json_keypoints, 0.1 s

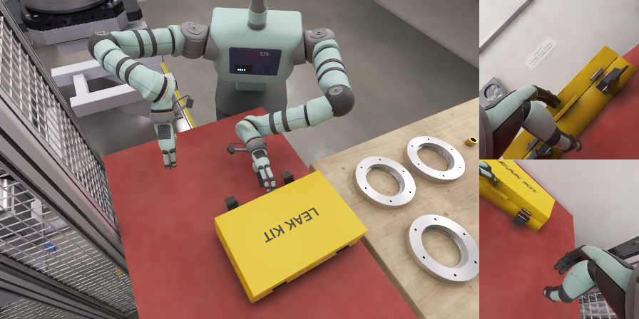R 556 -232 123, 0 0 -100, 99 14 0, 34, tips 13 16 104, 18 62 105, 4 63 105. L 595 47 53, 67 26 -69, -65 -24 -72, 69, tips 12 1 105, 18 -81 106, 3 -81 106. Base. Camera 1039 -33 792, -59 0 -81, -5 100 3
{"right": {"points": [556.0, -232.6, 243.0, 529.4, -236.2, 123.0, 582.7, -228.7, 123.0], "thumb": [13.0, 16.1, 104.5], "index": [17.5, 62.4, 105.1], "middle": [3.6, 62.6, 105.2]}, "left": {"points": [514.0, 16.0, 136.1, 565.9, 36.2, 20.9, 623.6, 58.0, 85.1], "thumb": [12.3, 0.8, 104.6], "index": [17.8, -80.5, 105.6], "middle": [3.1, -81.2, 105.6]}, "base": [0.0, 0.0, 0.000]}

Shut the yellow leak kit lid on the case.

{"right": {"points": [555.9, -232.5, 242.8, 529.3, -236.2, 122.8, 582.8, -228.7, 122.8], "thumb": [12.6, 15.4, 104.4], "middle": [3.6, 62.5, 105.2]}, "left": {"points": [504.5, 4.4, 139.2, 555.2, 22.3, 20.8, 619.3, 45.8, 94.2], "thumb": [12.4, 10.1, 103.7], "index": [17.8, -87.5, 104.6], "middle": [4.1, -102.2, 101.6]}}
